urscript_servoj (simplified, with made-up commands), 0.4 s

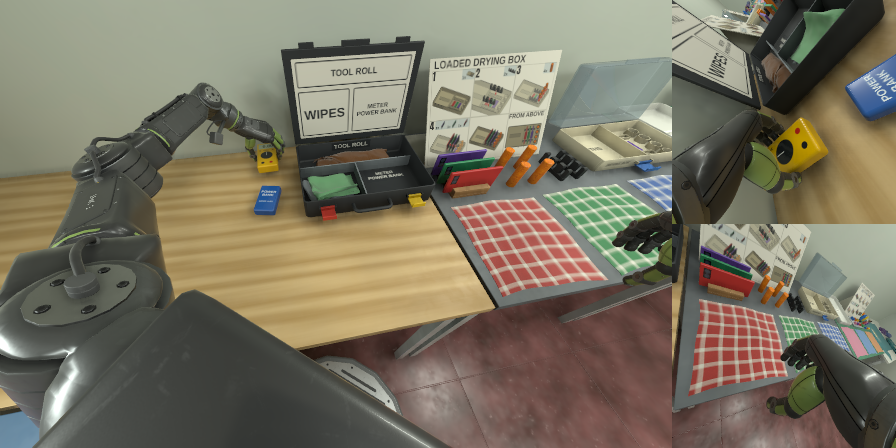R joints 87 71 -76 118 65 -74 49, 485 -301 161, 3 0 -100, 100 -1 3, 60, tips 15 9 124, 21 85 125, 4 84 125, -13 85 122, -28 86 109. L joints 65 63 -59 49 111 -67 -80, 551 531 37, 17 11 -98, -62 78 -2, 56, tips 16 -10 125, 21 -82 125, 4 -82 125, -13 -82 121, -27 -78 109. Torso joints 344. Base. Head 28 52. Camera 89 36 506, 54 29 -79, 47 -88 0
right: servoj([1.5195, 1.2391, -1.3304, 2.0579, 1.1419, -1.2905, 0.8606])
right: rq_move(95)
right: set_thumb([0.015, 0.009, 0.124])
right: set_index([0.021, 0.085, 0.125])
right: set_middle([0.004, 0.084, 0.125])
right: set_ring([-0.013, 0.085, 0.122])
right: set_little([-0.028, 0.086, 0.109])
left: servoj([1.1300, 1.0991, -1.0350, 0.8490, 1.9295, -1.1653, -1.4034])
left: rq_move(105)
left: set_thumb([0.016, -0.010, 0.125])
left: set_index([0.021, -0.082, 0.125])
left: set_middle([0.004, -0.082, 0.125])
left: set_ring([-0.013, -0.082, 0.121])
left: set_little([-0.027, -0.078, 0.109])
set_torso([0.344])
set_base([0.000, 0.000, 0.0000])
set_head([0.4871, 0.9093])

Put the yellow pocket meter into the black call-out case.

right: rq_move(94)
left: servoj([1.1121, 1.2627, -1.0221, 1.1959, 1.9072, -1.1296, -1.1802])
left: rq_move(145)
left: set_thumb([0.016, -0.038, 0.120])
left: set_index([0.020, -0.066, 0.124])
left: set_middle([0.004, -0.074, 0.124])
left: set_ring([-0.013, -0.079, 0.121])
set_base([0.000, 0.000, -0.0001])
